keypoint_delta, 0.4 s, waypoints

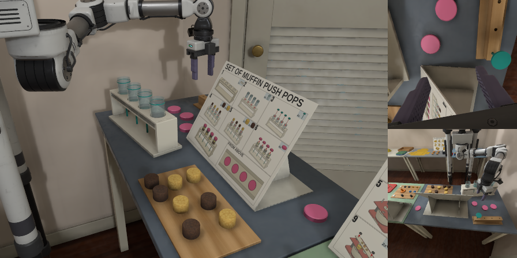R 32 344 1115, 0 100 0, 75 0 67, 64. Base. Camera 550, 0 45 89, 100 0 0

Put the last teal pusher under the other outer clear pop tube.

R584529536503500498498499504 B500500500
